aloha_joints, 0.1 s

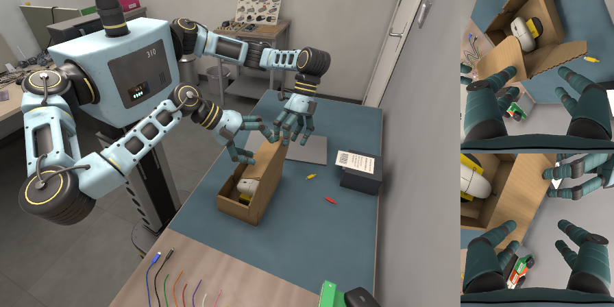R joints 69 37 -71 124 38 -72 41, 504 -1 1051, 67 39 -63, 42 50 76, 60, tips 19 -38 131, 19 38 131, -19 38 131, -19 -38 131. L joints 63 37 -51 84 87 -91 -74, 540 130 997, 0 -45 -89, 40 82 -41, 59, tips 19 38 131, 19 -38 131, -19 -37 131, -19 38 131. Torso joints 712. Base. Camera 727 -430 1467, -44 60 -67, 83 55 -6
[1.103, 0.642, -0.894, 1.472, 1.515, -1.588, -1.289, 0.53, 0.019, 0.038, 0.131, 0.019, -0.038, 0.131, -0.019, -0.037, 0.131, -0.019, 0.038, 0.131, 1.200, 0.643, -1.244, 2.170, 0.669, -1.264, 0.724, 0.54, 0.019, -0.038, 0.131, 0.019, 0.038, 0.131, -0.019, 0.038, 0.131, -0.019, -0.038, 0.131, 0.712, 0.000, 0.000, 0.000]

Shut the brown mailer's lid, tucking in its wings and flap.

[1.099, 0.641, -0.900, 1.474, 1.503, -1.582, -1.286, 0.40, 0.019, 0.038, 0.131, 0.019, -0.032, 0.132, -0.019, -0.037, 0.131, -0.019, 0.038, 0.131, 1.246, 0.713, -1.222, 2.079, 0.917, -1.114, 0.388, 0.54, 0.019, -0.039, 0.131, 0.019, 0.039, 0.131, -0.019, 0.038, 0.131, -0.019, -0.039, 0.131, 0.712, 0.000, 0.000, 0.000]
